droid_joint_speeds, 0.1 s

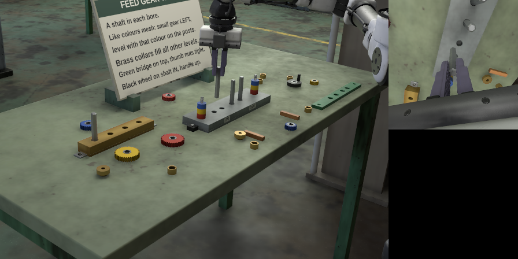R joints 51 100 -83 107 -78 93 -65, 717 26 955, 0 1 -100, -86 -51 -1, 11. Torso joints 603. Base. Camera -115 1162 1411, 57 -71 -41, -77 -64 4

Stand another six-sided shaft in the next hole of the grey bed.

[0.15, -0.03, 0.00, 0.18, -0.02, -0.03, 0.03, 1.00, 0.000, 0.000, 0.000, 0.00]
